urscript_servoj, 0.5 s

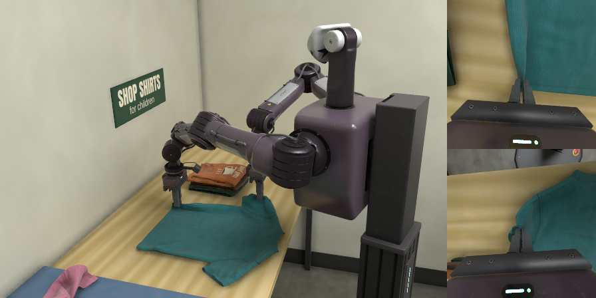R joints 109 31 -115 122 -70 6 -21, 376 -108 847, 0 -2 -100, -32 95 -2, 2. L joints 96 -7 -134 39 -61 38 -17, 639 45 811, 1 -3 -100, -31 95 -3, 5. Torso joints 652. Base. Camera -372 1061 1539, 57 -74 -35, -80 -60 -4
servoj([1.9069, 0.5464, -2.0114, 2.1317, -1.2203, 0.0989, -0.3615]) # right
rq_move(250) # right
servoj([1.6816, -0.1217, -2.3359, 0.6873, -1.0592, 0.6623, -0.3025]) # left
rq_move(244) # left
set_torso([0.652])
set_base([0.000, 0.000, 0.0000])

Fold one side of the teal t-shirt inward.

servoj([2.0117, 0.3469, -1.9688, 2.1254, -1.2337, 0.2127, -0.1715]) # right
rq_move(255) # right
servoj([1.7089, 0.0661, -2.1509, 0.8749, -1.0719, 0.5120, -0.3383]) # left
rq_move(241) # left
set_base([0.000, 0.000, 0.0002])
